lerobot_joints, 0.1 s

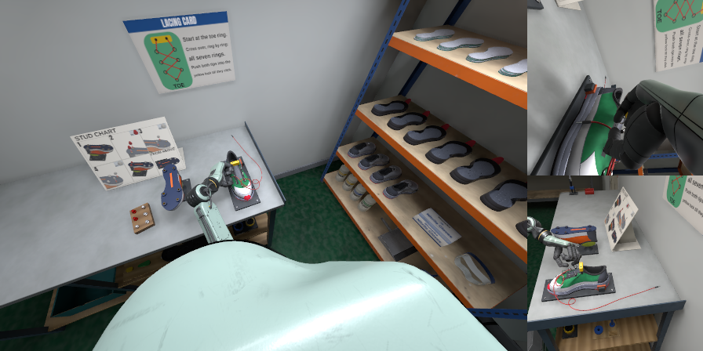R joints -3 5 107 -46 -68 5, 622 -143 105, 6 -66 -75, 95 -19 24, 3, tips 22 40 129, 24 72 131, 7 52 89, -13 49 80. Torso joints 712. Base. Camera 94 -35 822, 51 -28 -81, -48 -88 0
{"j1.pos": -2.6, "j2.pos": 5.4, "j3.pos": 106.9, "j4.pos": -46.5, "j5.pos": -67.9, "j6.pos": 4.8, "grip.pos": 2, "thumb_x.pos": 22.4, "thumb_y.pos": 40.4, "thumb_z.pos": 128.7, "index_x.pos": 24.4, "index_y.pos": 72.3, "index_z.pos": 130.6, "middle_x.pos": 7.5, "middle_y.pos": 52.0, "middle_z.pos": 89.4, "ring_x.pos": -13.3, "ring_y.pos": 48.7, "ring_z.pos": 80.0, "t1.pos": 711.6, "forward.pos": 0.0, "left.pos": 0.0, "turn_left.pos": 0.0}

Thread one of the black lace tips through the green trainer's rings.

{"j1.pos": -3.0, "j2.pos": 6.5, "j3.pos": 104.1, "j4.pos": -48.5, "j5.pos": -69.3, "j6.pos": 5.4, "grip.pos": 2, "thumb_x.pos": 22.4, "thumb_y.pos": 40.4, "thumb_z.pos": 128.7, "index_x.pos": 24.3, "index_y.pos": 72.4, "index_z.pos": 130.6, "middle_x.pos": 7.4, "middle_y.pos": 52.0, "middle_z.pos": 89.5, "ring_x.pos": -13.3, "ring_y.pos": 48.7, "ring_z.pos": 80.1, "t1.pos": 711.6, "forward.pos": 0.1, "left.pos": 0.0, "turn_left.pos": 0.0}
